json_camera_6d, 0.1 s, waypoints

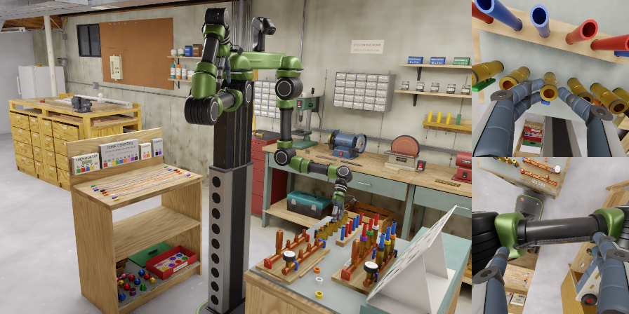R -52 -304 1426, -2 96 27, -30 25 -92, 126, tips 0 -75 146, 12 74 147, -12 74 147. L 519 320 1856, -2 96 27, -54 21 -82, 20, tips 0 19 145, 12 -17 146, -12 -19 146. Base. Camera 1733, 3 -96 -27
{"right": {"position": [-0.052, -0.304, 1.426], "rotation": [0.955, 0.102, -0.278, -0.295, 0.251, -0.922], "gripper": 0.126, "thumb": [0.000, -0.075, 0.146], "index": [0.012, 0.074, 0.147], "middle": [-0.012, 0.074, 0.147]}, "left": {"position": [0.519, 0.320, 1.856], "rotation": [0.843, 0.160, -0.514, -0.538, 0.213, -0.816], "gripper": 0.020, "thumb": [0.000, 0.019, 0.145], "index": [0.012, -0.017, 0.146], "middle": [-0.012, -0.019, 0.146]}, "base": [0.000, 0.000, 0.000]}

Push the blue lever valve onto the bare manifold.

{"right": {"position": [-0.052, -0.304, 1.425], "rotation": [0.955, 0.102, -0.278, -0.295, 0.252, -0.922], "gripper": 0.126, "thumb": [0.000, -0.075, 0.146], "index": [0.012, 0.074, 0.147], "middle": [-0.012, 0.074, 0.147]}, "left": {"position": [0.519, 0.313, 1.854], "rotation": [0.837, 0.169, -0.520, -0.546, 0.214, -0.810], "gripper": 0.000, "thumb": [0.000, -0.011, 0.128], "index": [0.012, 0.005, 0.135], "middle": [-0.012, 0.005, 0.135]}, "base": [0.000, 0.001, 0.000]}
